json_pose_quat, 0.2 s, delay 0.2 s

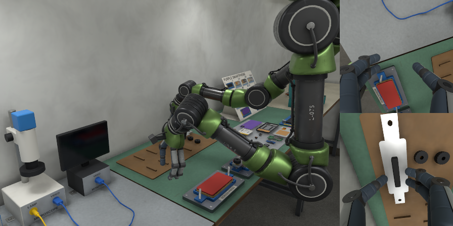R 739 -127 61, -4 0 -100, -100 0 4, 33, tips 0 -26 145, 12 25 146, -12 25 146. L 404 325 142, 15 7 -99, 92 -38 11, 62, tips 0 41 146, 12 -39 146, -12 -39 147. Base. Camera -114 898 569, 63 -71 -30, -75 -66 -1
{"right": {"position": [0.739, -0.127, 0.061], "rotation": [0.013, 0.708, -0.706, -0.015], "gripper": 0.033, "thumb": [0.000, -0.026, 0.145], "index": [0.012, 0.025, 0.146], "middle": [-0.012, 0.025, 0.146]}, "left": {"position": [0.404, 0.325, 0.142], "rotation": [0.013, 0.826, 0.558, 0.080], "gripper": 0.062, "thumb": [0.000, 0.041, 0.146], "index": [0.012, -0.039, 0.146], "middle": [-0.012, -0.039, 0.147]}, "base": [0.000, 0.000, 0.000]}

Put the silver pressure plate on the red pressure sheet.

{"right": {"position": [0.738, -0.127, 0.043], "rotation": [0.012, 0.708, -0.706, -0.015], "gripper": 0.021, "thumb": [0.000, -0.020, 0.144], "index": [0.012, 0.020, 0.146], "middle": [-0.012, 0.020, 0.146]}, "left": {"rotation": [0.012, 0.827, 0.557, 0.079], "gripper": 0.063, "thumb": [0.000, 0.041, 0.145]}}
